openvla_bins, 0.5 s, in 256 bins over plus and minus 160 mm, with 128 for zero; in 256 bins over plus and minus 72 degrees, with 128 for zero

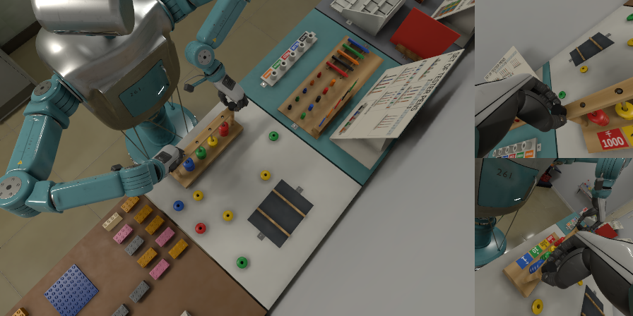R -208 21 918, -2 31 95, 50 -82 28, 21, tips 15 28 125, 21 63 126, 4 64 125. L -17 -179 983, 0 30 95, -92 -38 12, 21, tips 16 -26 124, 21 -63 126, 4 -63 125. Base. Camera 1882, 1 -31 -95

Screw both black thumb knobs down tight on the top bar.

129 129 128 127 156 212 17 128 128 128 128 128 128 128 128 128 127 128 129 128 156 217 16 128 127 128 127 129 127 129 129 128 128 128 128
